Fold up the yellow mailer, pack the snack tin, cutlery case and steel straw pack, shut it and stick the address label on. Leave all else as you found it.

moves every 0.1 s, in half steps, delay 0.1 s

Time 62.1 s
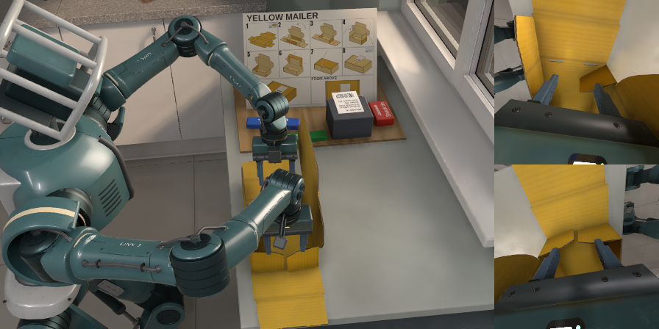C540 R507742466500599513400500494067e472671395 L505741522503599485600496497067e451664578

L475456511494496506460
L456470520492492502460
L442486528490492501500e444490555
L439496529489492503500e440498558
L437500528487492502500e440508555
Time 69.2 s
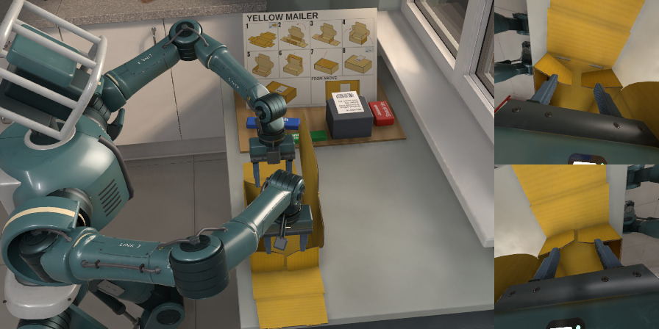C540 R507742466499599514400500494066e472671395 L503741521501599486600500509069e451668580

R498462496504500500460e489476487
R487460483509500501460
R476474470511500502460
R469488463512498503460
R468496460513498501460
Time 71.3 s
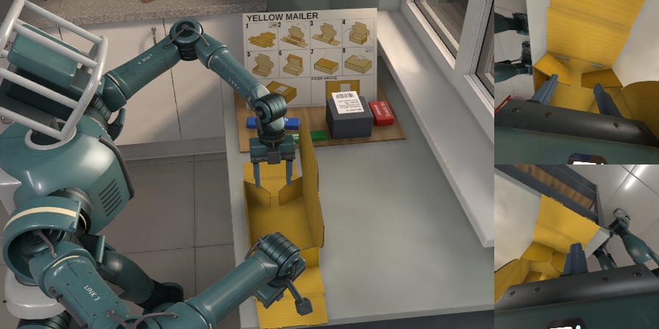C540 R502739430499595532435524428000e449678361 L503741521502599486600500509069e451667580

R524550463504422474500
R522558471503424476500
R518566481502434480500
R512572495503460488500
R507570504500486496500
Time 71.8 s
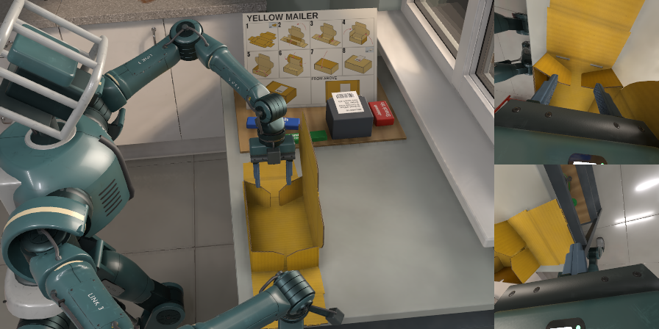C540 R507753422498594534500534406000e449686360 L503741521502599486600500509069e451667580

R503550506
R502524504
R503508502500500500500
hold
hold
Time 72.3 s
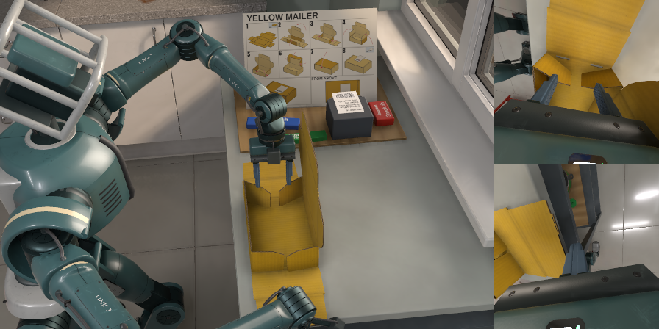C540 R508763423498594534507534406000e451690362 L503741521502599486600500509069e451667580

R502496513e505490503
R501490522 Le505506496
R500478519
R502466508
R502452513500500500500
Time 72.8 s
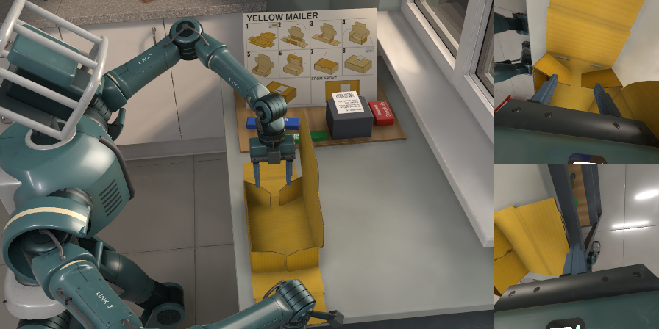C540 R508761425498594534507534406000e452688363 L503741521502599486600500509069e451667579

R501442517500500500510
R501434526500500500509
R501434531502500501521
R501444533503500502500
R501458531508500502527
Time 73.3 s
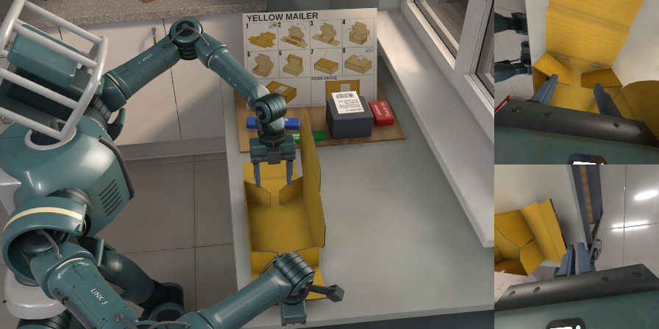C540 R507743430498594534507534406013e452682363 L503741521502599486600499509069e451667579

R502470529513500501500
R502478529516500500522
R502484532520500502500
R502490536522500502519 L500528500
R500498539524500503500
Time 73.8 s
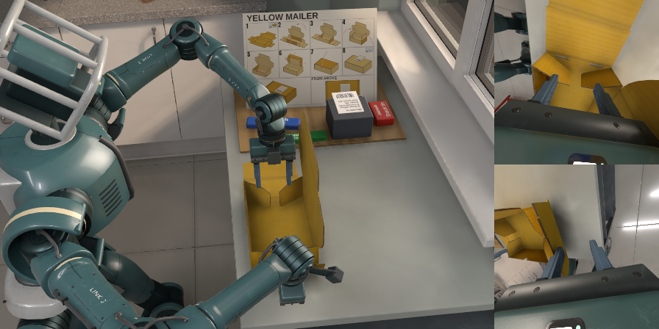C540 R507736437497590544507544411049e452682363 L503741521502599486600499509068e451667579

R499506546527500502518
R499520557530500501500
R498532566529502498500e509528508
R498536571520508493500e513516513
R498534573509512489500e516510516
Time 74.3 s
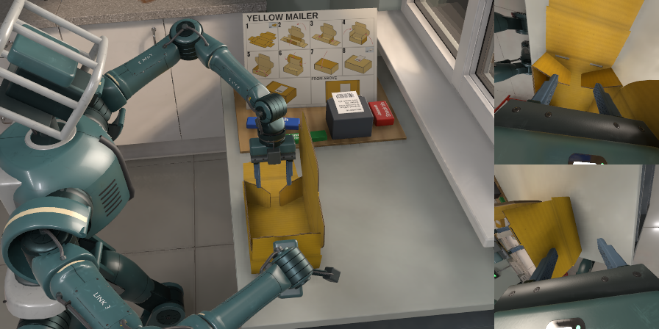C540 R506738450497576565506565424076e453688364 L503741521502599486600499509068e451667579

R497524575503512488500e519504518
R497514572502510489500e526496527
R498504566501508491500e526488527
R499504548500506493500
R500504528
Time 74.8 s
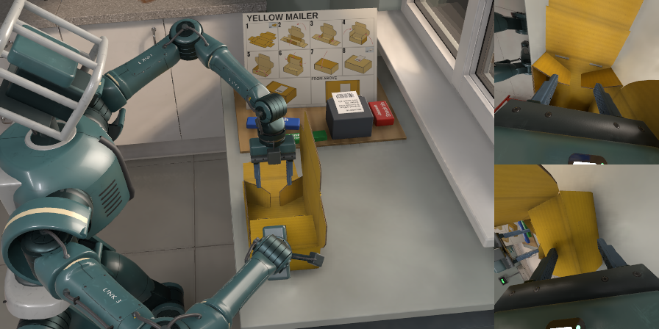C540 R504743469511572569505569427076e459688370 L503741520502599485600499509068e451667579

R504504514
hold
hold
R504506509485500498494
R506506510472500497500
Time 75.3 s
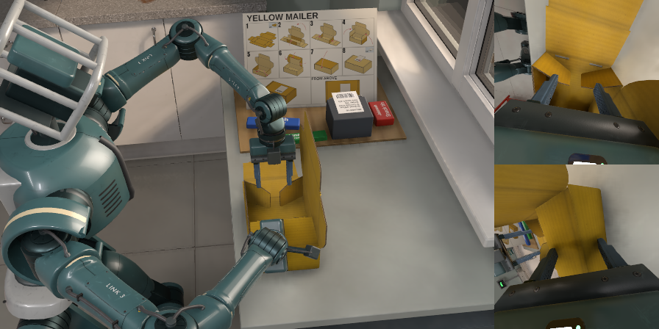C540 R504743471513573567505567426076e461686372 L503741520502599486600499509068e451667579

R505504512468500495492
R506502510468500495500
R506504510468500495493
R505510508467500497500e525460552
R506510506468500495493
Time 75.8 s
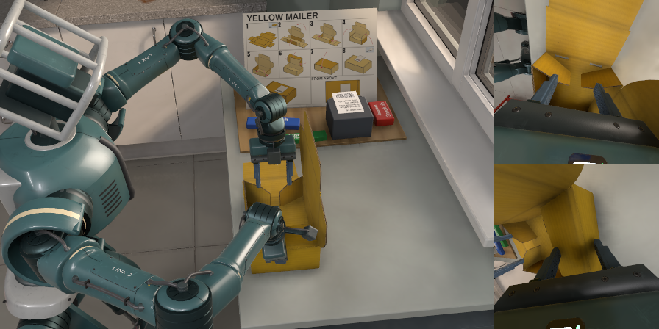C540 R504745471515588544507544410062e466678381 L503741520502599486600499509069e451667579

R508512502467500497500
R510516503467500497493
R514524499467500497500
R519532500470500496493
R518540497472500497500
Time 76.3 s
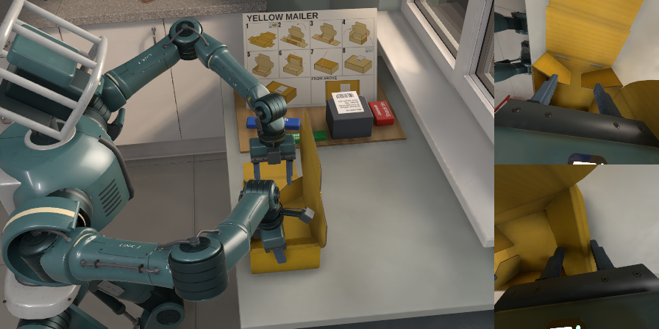C540 R504748470518597515508514401050e472670395 L503741521502599486600499509069e451667579

R513544498483500497493
R508544495
R505538496500500500493
R505524491
R504516489499500502493
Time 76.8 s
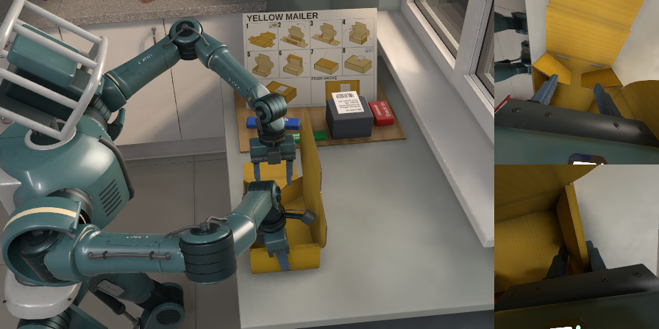C540 R506756469520598501508500400034e474672402 L503741521502599486600499509069e451667579

R505508484
R503504490500500500493
hold
R504502498500500500493
hold
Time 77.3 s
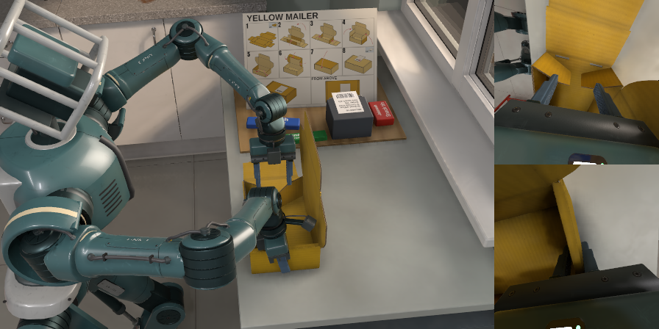C540 R507757467519598502508500400017e474673400 L503741521502599485600499509069e451667579

hold
R502502501 L503502502
hold
L503504499
hold
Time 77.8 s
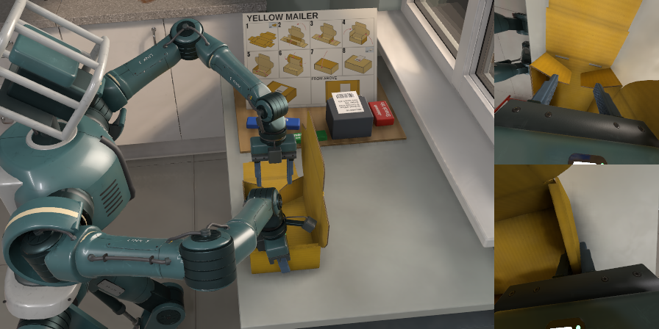C540 R507758466519598502508500400014e474673400 L504741521501599486600500509068e451667579

hold
R502500501
R503500502498500499495
hold
R501500503500500500496
R501500503
